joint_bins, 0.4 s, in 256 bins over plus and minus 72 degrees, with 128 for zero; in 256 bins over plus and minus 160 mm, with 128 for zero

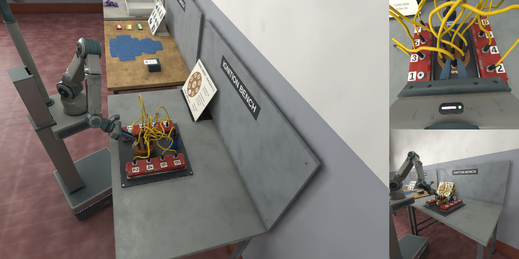R joints 57 32 -40 133 99 62 31, 202 -436 180, 68 -32 -66, -43 -90 0, 14. Torso joints 563. Base. Camera -189 -1344 1210, 50 50 -71, 76 -64 9

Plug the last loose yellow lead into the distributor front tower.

128 132 130 127 132 129 126 0 128 128 128 128
